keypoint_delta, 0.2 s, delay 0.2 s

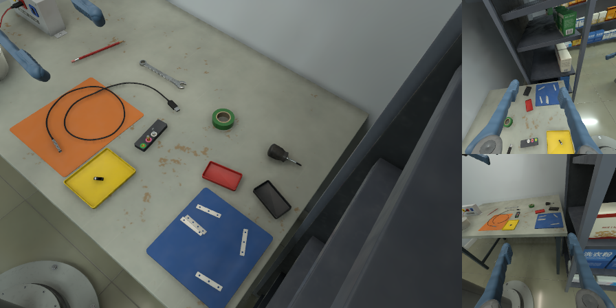R -230 492 -103, 42 38 83, 89 0 -45, 124. L -193 290 358, 77 45 -45, -62 36 -69, 89. Camera 701, 7 83 55, 100 -9 0

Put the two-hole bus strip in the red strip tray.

R500500500 L575559466540473543453529447
